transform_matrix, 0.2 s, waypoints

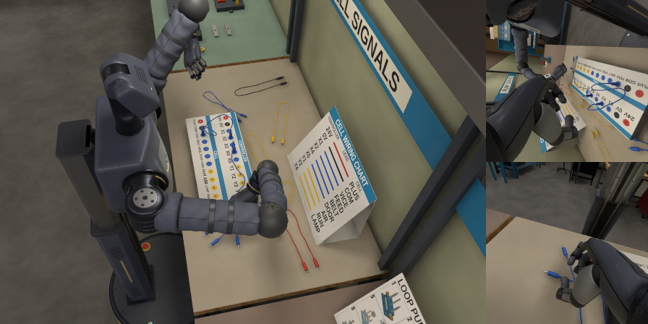R 341 -130 73, -3 -44 -90, -100 7 0, 13, tips 17 27 107, 17 67 108, 7 43 74, -10 40 66, -21 39 60. L 299 421 291, 51 -25 -82, 40 92 -3, 14, tips 18 -27 106, 17 -67 108, 7 -44 74, -10 -41 66, -21 -39 59. Base. Camera 199 -857 1385, 12 60 -79, 98 -19 1
right matrix: -0.058 -0.998 -0.030 0.341 -0.894 0.065 -0.443 -0.130 0.444 0.001 -0.896 0.073; gripper: 0.013; thumb: 0.017 0.027 0.107; index: 0.017 0.067 0.108; middle: 0.007 0.043 0.074; ring: -0.010 0.040 0.066; little: -0.021 0.039 0.060
left matrix: -0.762 0.400 0.509 0.299 0.315 0.916 -0.248 0.421 -0.565 -0.028 -0.824 0.291; gripper: 0.014; thumb: 0.018 -0.027 0.106; index: 0.017 -0.067 0.108; middle: 0.007 -0.044 0.074; ring: -0.010 -0.041 0.066; little: -0.021 -0.039 0.059
base: 0.000 0.000 0.000

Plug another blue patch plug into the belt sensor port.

right matrix: -0.054 -0.998 -0.032 0.342 -0.891 0.063 -0.450 -0.133 0.451 0.004 -0.892 0.048; middle: 0.006 0.044 0.074; little: -0.021 0.039 0.059
left matrix: -0.762 0.400 0.509 0.299 0.315 0.916 -0.248 0.421 -0.565 -0.029 -0.824 0.291; thumb: 0.018 -0.026 0.107; middle: 0.007 -0.043 0.074; little: -0.021 -0.040 0.059
